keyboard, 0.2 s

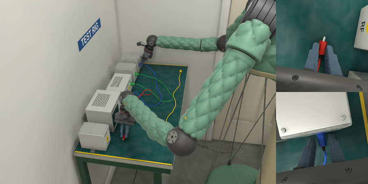R -25 1038 1859, -40 91 9, 20 0 98, 26. L -132 1069 1120, -14 92 -38, -97 -4 26, 14. Base. Camera 1878, -3 57 82, 100 5 0

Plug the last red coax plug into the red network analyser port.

R> z2 L> d7 r30 w4 e6 x14
